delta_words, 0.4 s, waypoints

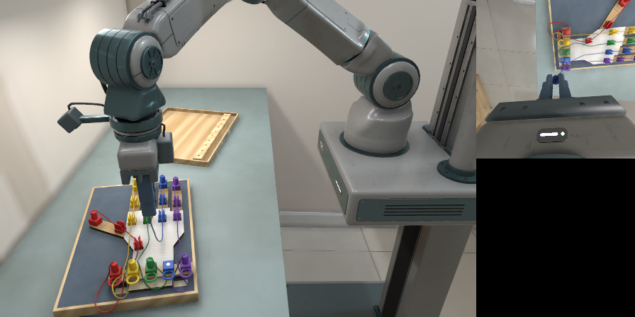R -140 346 474, -1 100 0, -15 0 99, 11. Base. Camera 569, 0 49 87, 100 1 0

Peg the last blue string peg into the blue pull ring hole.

R down 11 near 4 ccw 2 close 11 B500500500
